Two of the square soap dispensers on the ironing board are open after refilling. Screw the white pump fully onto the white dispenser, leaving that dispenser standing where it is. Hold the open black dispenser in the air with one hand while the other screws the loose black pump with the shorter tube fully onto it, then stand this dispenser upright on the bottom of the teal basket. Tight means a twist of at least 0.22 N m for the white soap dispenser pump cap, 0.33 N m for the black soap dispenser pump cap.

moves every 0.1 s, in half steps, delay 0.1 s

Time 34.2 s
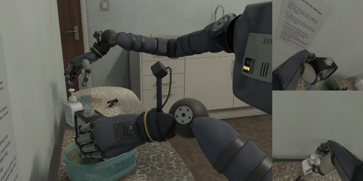C516 R439557486489591460401491508042t514518625i521575625m504576625r487576622l472578609e541533535 L474559376450544575585506553035t515479624i521429626m504430625r487430621l473412610e575574305

R493500495518446509500
R493500495518446509500
R495498494517446507500
R495498494517446507500
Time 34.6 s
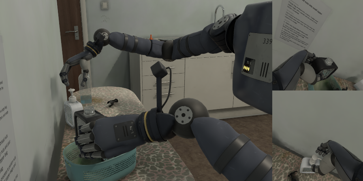C516 R438558485498595469407488466042t514518625i521575625m504576625r487576622l472578609e534535530 L474559376450544575585506553035t515479624i521429626m504430625r487430621l473412610e575574305

R495500494518446509500
R495500494518446509500
R495500494519446506500
R495500494519446506500
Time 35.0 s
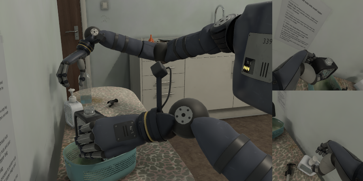C516 R436558484503598482429490431042t514518625i521575625m504576625r487576622l472578609e525536523 L474559376450544575585506553035t515479624i521429626m504430625r487430621l473412610e575574305

R496500493517446507500
R496502493517448507500
R497514495517452507500
R497528495514458506500
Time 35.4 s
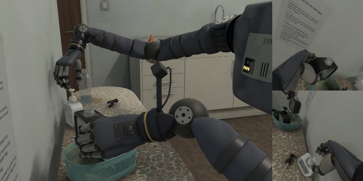C516 R436559483502600496461497408042t514518625i521575625m504576625r487576622l472578609e516533514 L474559376450544575585506553035t515479624i521429626m504430625r487430621l473412610e575574305

R498544496509476504500
R500552500503492501500 Li499520494r501505499
R501546502
R500530500
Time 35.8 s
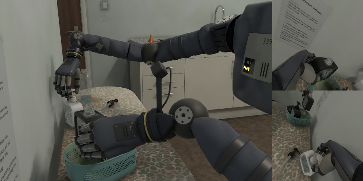C516 R435570483501600500472500404042t514518625i521575625m504576625r487576622l472578609e515536512 L474559376450544575585506553035t515479624i521429626m504430625r488430621l473412610e575574305

R500516500
R500506500
R500502500
hold
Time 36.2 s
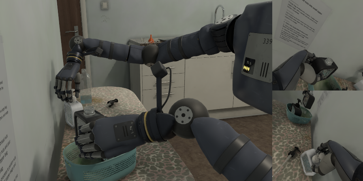C516 R435571483501600500472500404042t514518625i521575625m504576625r487576622l472578609e515537512 L474559376450544575585506553035t515479624i521429626m504430625r488430621l473412610e575574305

hold
hold
R498496501501500502500t501506500i500496500m500495500r500495500l500494500
R495494503
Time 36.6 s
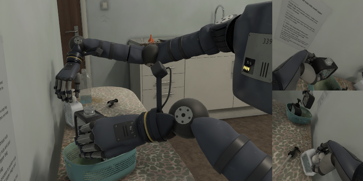C516 R435571483500600500472500404040t515519625i521575625m504574625r487574622l472576609e515537512 L474559376450544575585506553035t515479624i521429626m504430625r488430621l473412610e575574305

Rt500505500i500496500m500495500r500495500l500494500
Rt500505500i500496500m500495500r500495500l500495500
Rt500504500i500496500m500495500r500495500l500495500
R500498500t500505500i500496500m500495500r500495500l500495500
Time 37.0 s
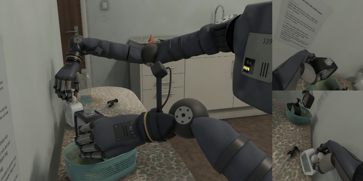C516 R434571483500600500472500404027t515526625i521569625m504567625r487567622l472568609e514536511 L474559376450544575585506553035t515479624i521429626m504430625r488430621l473412610e575574305

Rt500505500i500496500m500495500r500495500l500495500
Rt500500499i500501500m500495500r500495500l500495500
Rt501512496i500494498m500497498r500497500l501499500
Rt502526491i499487496m501495497
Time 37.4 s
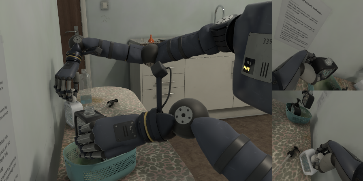C516 R434571483500600500472500404022t515529624i521567625m504565625r487561622l473563609e514536511 L474559376450544575585506553035t515479624i521429626m504430625r488430621l473412610e575574305

Rt502527490i499487496m501494497
Rt502523492
Rm500492497
hold
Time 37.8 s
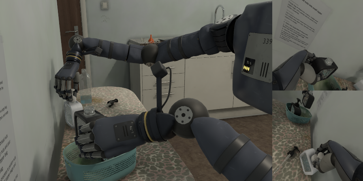C516 R434571483500600500471500404021t515531624i521568625m504566625r487561622l473564609e514536511 L474559376450544575585506553035t515479624i521429626m504430625r488430621l473412610e575574305

R500500500t502523492i500486496
R500506500
R500510500
R502516499t503525491i499485496m501491497
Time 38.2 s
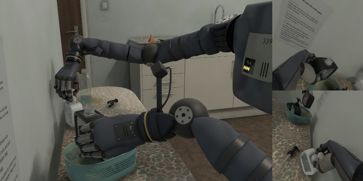C516 R434571483500600500471500404021t515531624i522567625m503565625r487561622l473564609e514536511 L474559376450544575585506553035t515479624i521429626m504430625r488430621l473412610e575574305

R502518499500506500500t503528488i499483495m501490496
R500516500502536499500t503531486i499482494m501489496
R502514499501568497500t504531487
R502512499501582497500
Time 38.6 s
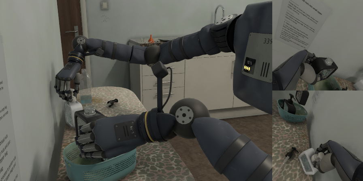C516 R434571483499600500448500415020t515531624i522567625m504565625r487561622l473564609e520539517 L474559376450544575585506553035t515479624i521429626m504430625r488430621l473412610e575574305

R502512499500586500500
R502512499500586500500
R501512497499586498500
R501512497499586498500
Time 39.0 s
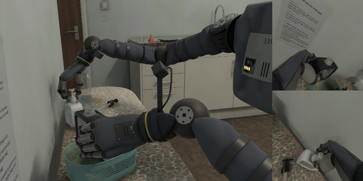C516 R435571483500600500407500463020t514531624i522567625m504565625r487561622l473564609e528540523 L474559376450544575585506553035t515479624i521429626m504430625r488430621l473412610e575574305

R501512497502586499500
R501514497502586499500
R499514498499586498500
R499512498499586498500
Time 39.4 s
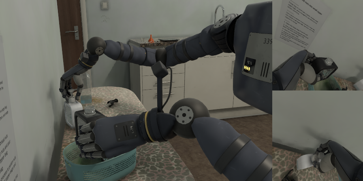C516 R435571482499600500403499525020t514531624i522567625m504565625r487561622l473564609e525543519 L474559376450544575585506553035t515479624i521429626m504430625r488430621l473412610e575574305

R499512498501588497500
R497514499501588497500
R497512499501580497500
R500512500501550497500t506531487
